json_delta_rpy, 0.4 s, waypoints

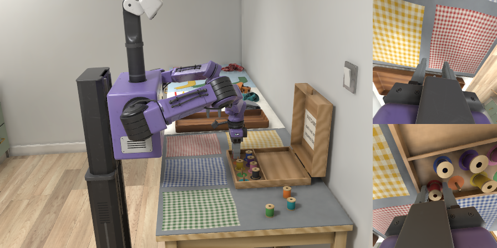R 425 129 28, 0 0 -100, 0 -100 0, 38. L 348 339 139, 0 0 -100, -100 1 0, 42. Base. Camera 230 -1493 762, -1 94 -34, 100 -1 -5

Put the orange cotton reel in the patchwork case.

{"right": {"position": {"x": 0.3, "y": 0.3, "z": 15.5}}, "left": {"position": {"x": 0.0, "y": -0.2, "z": 0.3}}, "base": {"forward": -0.2, "left": 0.0, "turn_left": 0.0}}
